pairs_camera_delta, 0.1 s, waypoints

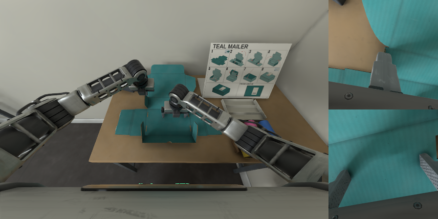R 56 33 610, 0 45 89, 100 0 0, 109. L -103 -91 608, 0 25 97, 100 0 0, 0. Base. Head 0 55. Camera 534, 0 -57 -82

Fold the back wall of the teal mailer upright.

R: position x=+2 y=+10 z=+12 rotation rx=-0.5 ry=+0.2 rz=-0.1 grip=+1 | L: position x=+0 y=+20 z=-14 rotation rx=-0.1 ry=+0.0 rz=+0.0 grip=+1 | base forward=+0 left=+0 turn_left=+0.0 | head pan=+0.2 tilt=-0.1
